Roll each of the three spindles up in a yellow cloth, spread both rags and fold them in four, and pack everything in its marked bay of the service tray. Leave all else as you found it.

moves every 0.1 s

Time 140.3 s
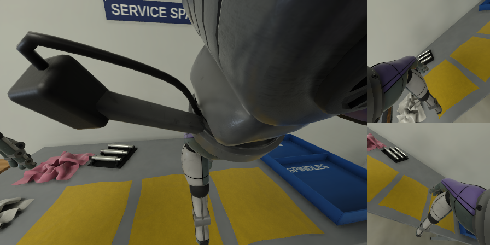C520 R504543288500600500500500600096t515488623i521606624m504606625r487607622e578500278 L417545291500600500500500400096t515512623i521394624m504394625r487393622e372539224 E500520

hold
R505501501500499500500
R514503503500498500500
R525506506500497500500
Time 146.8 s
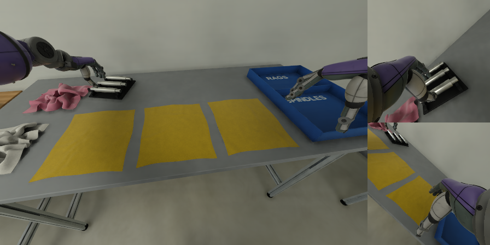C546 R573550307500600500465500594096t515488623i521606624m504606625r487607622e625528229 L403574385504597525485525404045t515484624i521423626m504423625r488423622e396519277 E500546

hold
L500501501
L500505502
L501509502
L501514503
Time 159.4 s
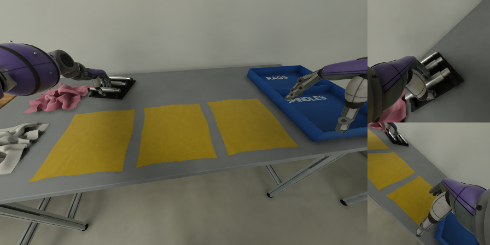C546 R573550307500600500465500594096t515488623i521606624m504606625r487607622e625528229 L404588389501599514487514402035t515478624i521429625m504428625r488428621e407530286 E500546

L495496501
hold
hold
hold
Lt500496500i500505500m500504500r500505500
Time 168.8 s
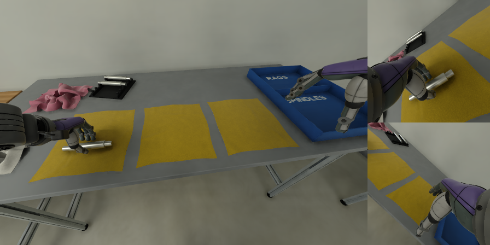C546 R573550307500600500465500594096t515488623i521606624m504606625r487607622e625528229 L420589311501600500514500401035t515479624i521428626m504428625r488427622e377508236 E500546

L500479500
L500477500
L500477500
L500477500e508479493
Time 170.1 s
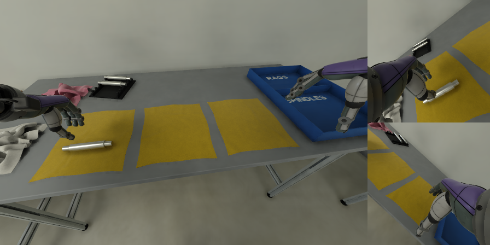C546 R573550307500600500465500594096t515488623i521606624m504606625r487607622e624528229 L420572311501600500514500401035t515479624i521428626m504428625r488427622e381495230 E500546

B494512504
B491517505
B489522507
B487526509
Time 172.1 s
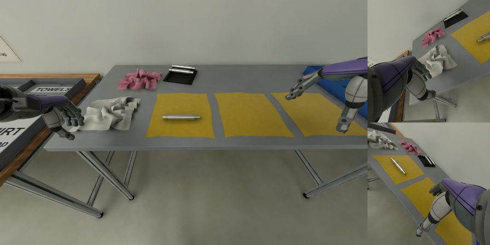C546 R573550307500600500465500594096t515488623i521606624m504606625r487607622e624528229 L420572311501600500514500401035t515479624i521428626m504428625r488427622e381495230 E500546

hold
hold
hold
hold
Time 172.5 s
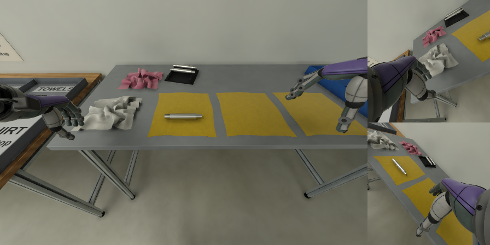C546 R573550307500600500465500594096t515488623i521606624m504606625r487607622e625528229 L420572311501600500514500401035t515479624i521428626m504428625r488427622e381495230 E500546

hold
hold
hold
hold
R499500500
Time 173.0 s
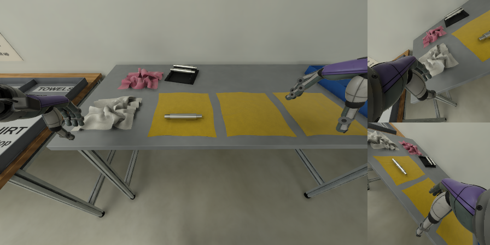C546 R573550307500600500465500594096t515488623i521606624m504606625r487607622e625528229 L420572311501600500514500401035t515479624i521428626m504428625r488427622e381495230 E500546

R496500500499501503500
R490500501499501506500
R484500502498502510500
R478500503496504514500
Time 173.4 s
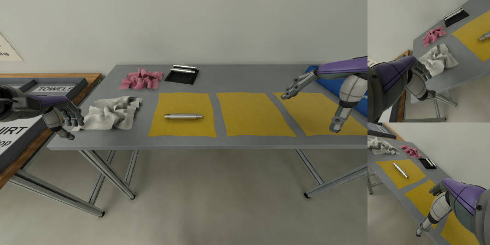C546 R569550307492600498467499594096t515488623i521606624m504606625r487607622e625528230 L420572311501600500514500401035t515479624i521428626m504428625r488427622e381495230 E500546

R472499503494505519500
R467497503493506522500
R463495503491508526500
R460491503488510530500
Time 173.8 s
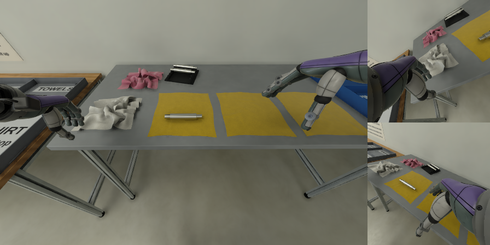C546 R554549308461592490476500597096t515488623i521606624m504606625r487607622e624528233 L420572311501600500514500401035t515479624i521428626m504428625r488427622e381495230 E500546

R458488504484511532500
R457484505480512535500
R459481507476514538500
R462477510472516540500
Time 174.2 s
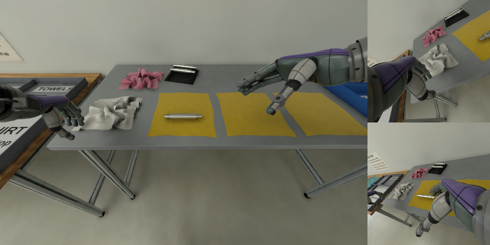C546 R535541310420557479489520597096t515488623i521606624m504606625r487607622e623529239 L420572311501600500514500401035t515479624i521428626m504428625r488427622e381495230 E500546

R465475514467517543500
R471475519463517543500e496502517
R478477525458518544500
R485480532454518545500
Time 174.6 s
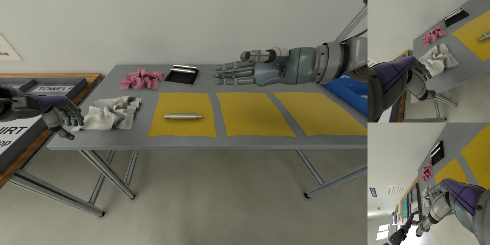C546 R522529317401497487488557581096t515488623i521606624m504606625r487607622e621530247 L420571311501600500514500401035t515479624i521428626m504428625r488427622e381495230 E500546

R493488537451518546500
R499497541448519546500
R503502540446518547500
R502497532445515550500
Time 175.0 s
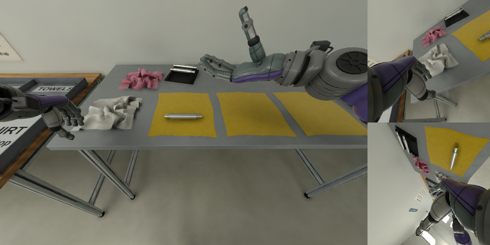C546 R521523337433441545447581527096t515488623i521606624m504606625r487607622e618533255 L420571311500600500514500401035t515479624i521428626m504428625r488427622e381495230 E500546

R499490519448511548500
R496489509450508546500
R493495502450507545500
R492505498450507541500
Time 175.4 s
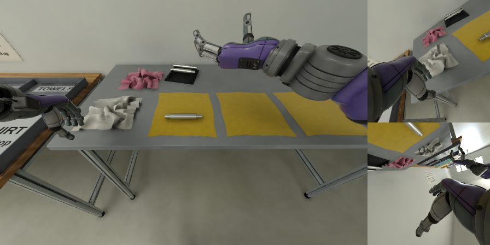C546 R521521344479465591406532491096t515488623i521606624m504606625r487607622e615532260 L420571311501600500514500401035t515479624i521428626m504428625r488427622e382495230 E500546

R497512499451510538500
R510514503453517535500
R523516506457523531500e496491505
R529517503460526527500
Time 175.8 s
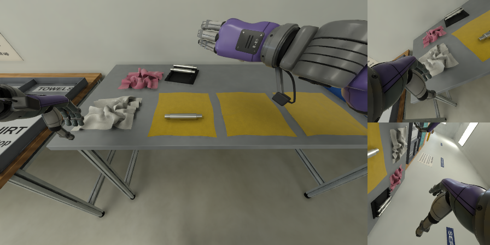C546 R526529345504528596403478511096t515488623i521606624m504606625r487607622e613530263 L420571311501600500514500401035t515479624i521428626m504428625r488427622e382495230 E500546

R528522497461527525500
R521528490462526524500
R514534487464525523500
R508534486469524521500
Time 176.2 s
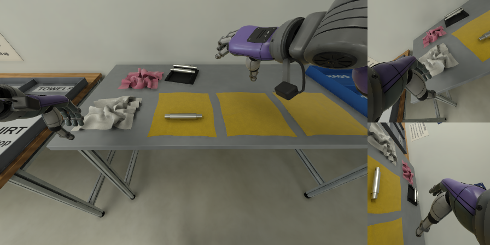C546 R536542341516577562427467560096t515488623i521606624m504606625r487607622e612528265 L420571311501600500514500401035t515479624i521428626m504428625r488427622e381495230 E500546

R505533485472523519500
R502527486477520516500
R502524486480519513500
R502520487482517510500
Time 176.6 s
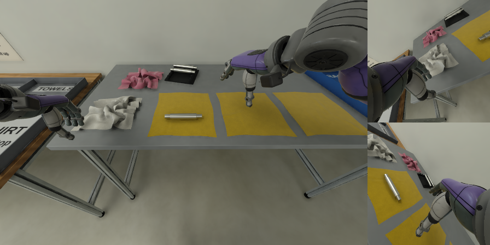C546 R537555333508596526458480588096t515488623i521606624m504606625r487607622e610530268 L420571311501600500514500401035t515479624i521428626m504428625r488427622e381495230 E500546

R502517488484516508500
R501513490488513506500
R501510492491510504500
R501507494493507503500
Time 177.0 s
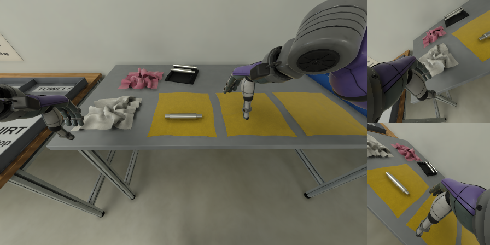C546 R537561329502600508476493597096t515488623i521606624m504606625r487607622e609531269 L420571311501600500514500401035t515479624i521428626m504428625r488427622e381495230 E500546

R501505496495505502500
R500502498
hold
hold
hold
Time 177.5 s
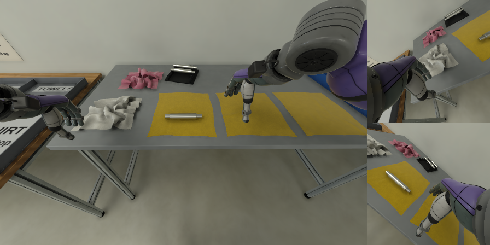C546 R537563327500600502482498598096t515488623i521606624m504606625r487607622e609532270 L420571311501600500514500401035t515479624i521428626m504428625r488427622e381495230 E500546

L498500500500499500500
L496500500501498499500
L493499500501497498500e494510493
L491500499501496497500e492515491
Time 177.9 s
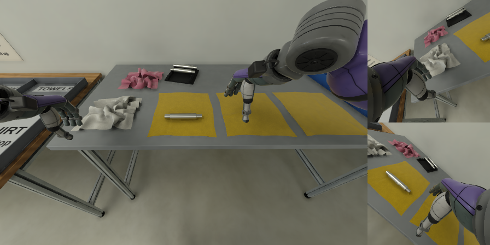C546 R537563327500600502482498598096t515488623i521606624m504606625r487607622e609532270 L419571311502600501517500401035t515479624i521428626m504428625r488427622e380496228 E500546

L490501499501495496500e491518489
L491502499502494496500e490522489
L492503500502494495500e489527489
L495505501501495494500e490531493
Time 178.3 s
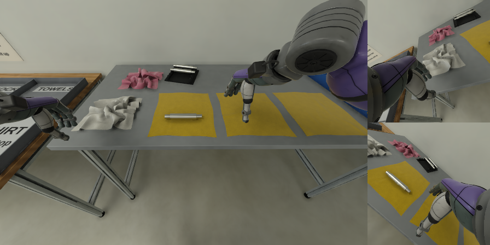C546 R537563327500600502482498598096t515488623i521606624m504606625r487607622e609532270 L415572310507600503524501403035t515479624i521428626m504428625r488427622e376506223 E500546

L499507502500496493500e491534496
R500500500 L505509504500497492500e491537499
L511509506500498492500e493539505
L518509508500501493500e496538513
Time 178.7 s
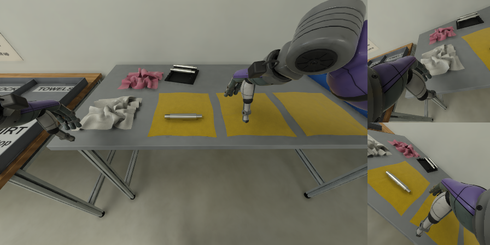C546 R537563327500600502482498598096t515488623i521606624m504606625r487607622e609532270 L417575312520598505529499404035t515479624i521428626m504428625r488427622e373521223 E500546

L524508510500503494500
L530505512500505495500e501535526
L536503513499507496500e504532531
L540499514500510498500e508523537
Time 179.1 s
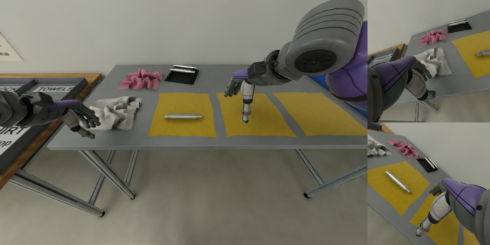C546 R537563327500600502482498598096t515488623i521606624m504606625r487607622e609532270 L430578317527596502522496403035t515479624i521428626m504428625r488427622e373536234 E500546

L541497513500511501500e510516539
L541494512501511503500e512509540
L539492510501511504500e514503539
L536490508501511506500e514497537
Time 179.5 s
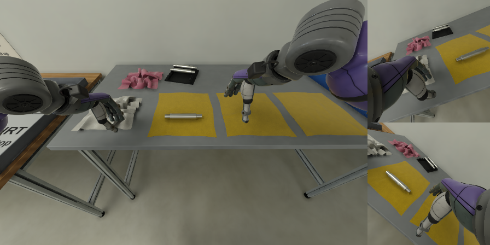C546 R537563327500600502482498598096t515488623i521606624m504606625r487607622e609532270 L445576321525597499508497400035t515479624i521428626m504428625r488427622e378540251 E500546

L533489506502511507500e515491534
L530489505502510508500e516488532
L526489504503509509500e517486529
L520491503503507509500e514486523
